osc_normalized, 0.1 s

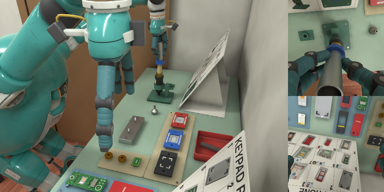R 491 -490 357, 0 0 -100, 0 100 0, 126, tips 0 -75 146, 12 74 147, -12 74 147. L 540 171 215, 6 1 -100, -38 -92 -4, 13, tips 0 14 145, 12 -16 146, -12 -16 146. Base. Camera 563 -793 552, -8 87 -49, 100 9 -1

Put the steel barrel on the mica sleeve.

[0.000, 0.000, 0.000, 0.000, 0.000, 0.000, -1.00, 0.000, 0.000, 0.000, 0.000, 0.000, 0.000, 0.000, 0.000, 0.000, 0.004, -0.002, -0.005, 0.012, 0.032, 0.002, 1.00, 0.000, 0.000, 0.000, 0.000, 0.000, 0.000, 0.000, 0.000, 0.000, 0.000, 0.000, 0.000]
